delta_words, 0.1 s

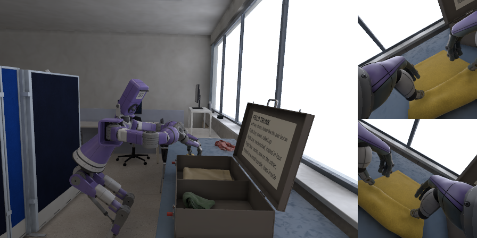R 127 466 1655, 15 97 17, 98 -17 11, 35, tips 14 22 125, 21 72 126, 4 72 126, -12 72 121. L 135 466 1794, 15 97 -17, -98 17 6, 35, tips 15 -22 124, 21 -72 125, 4 -72 125, -13 -72 122. Base. Camera 543, 0 12 99, 100 -3 0

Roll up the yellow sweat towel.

R left 15 down 2 tipright 4 open 1t500500500i500500500m500500500r500500500 L left 15 down 1 near 1 tipright 4 open 1t500500500i500500500m500500500r500500500 B500500500
